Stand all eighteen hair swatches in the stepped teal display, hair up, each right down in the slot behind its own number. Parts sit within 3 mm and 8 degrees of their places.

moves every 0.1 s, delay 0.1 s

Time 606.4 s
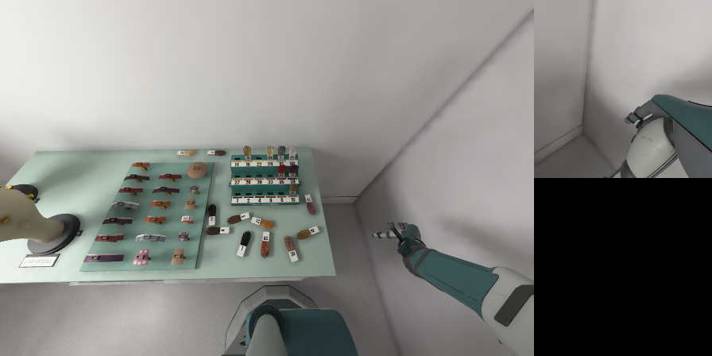C557 R617667299486591540594500533071t515488623i516604624m506543574e567547229 E589557

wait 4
R484500501498494497500t500518502i500487501
R469499502495487494500
R461498502493482492500t500515501i500487500
R458499502492479491500t500511500i500489500
R458499503492477489500t500512500i500488500
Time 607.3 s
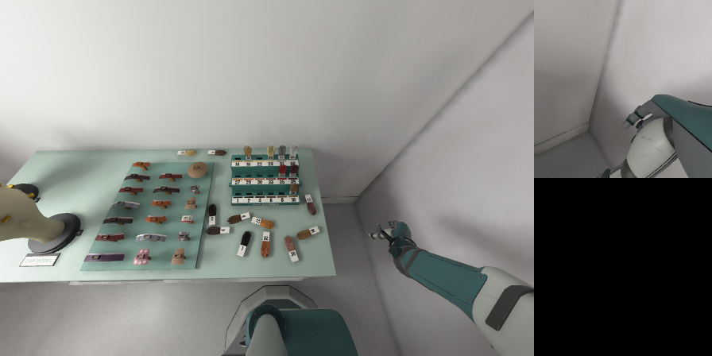C557 R604667299487595530585495552045t515506625i516589625m506543574e560544228 E589557

R459499504492476488500t500513500i500488500
R460499504492475488500t500510500i500488500
R460500503492475488500t500499500i500498500
R461500503493476488500t500500499i500497499m500500498
R462500503493476488500i500499500m500501500
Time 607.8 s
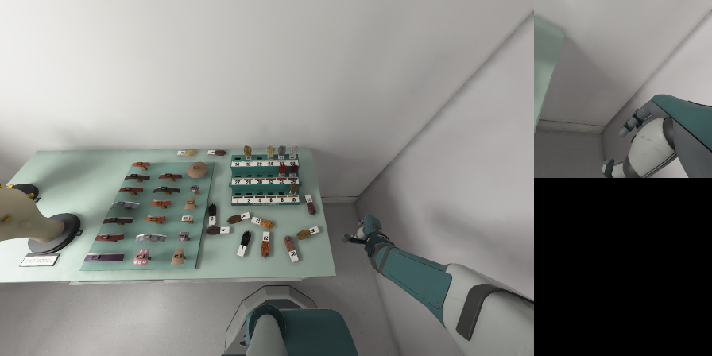C557 R584667299501599512551490585026t515518625i516574626m506543574e551541228 E589557

R462500503494475488500t500503500i500496500m500500499
R461500502495475487500t500502500m500500499
R460500501495475488500t500501500i500499500m500500501
R459500501495475488500t500503500i500498500m500501500
R459500501496476488500i499500500m500500502
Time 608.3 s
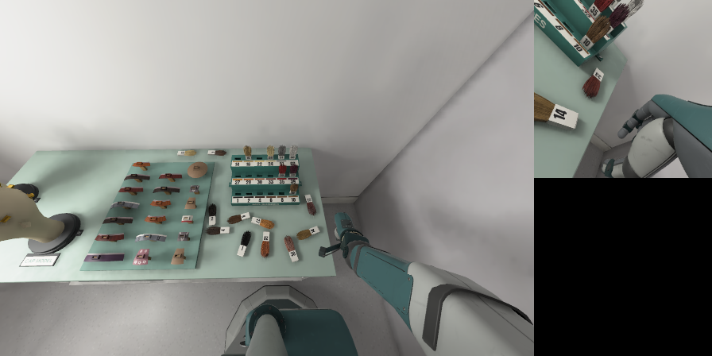C557 R565667300521598506505493600022t516520624i516571625m506543573e543539228 E589557

R459501500497477489500i500498500m500499500
R461501500498480491500i499500500m500500501
R466500500499484494500
R478500500500491497500i500501500
R491500500500496499500
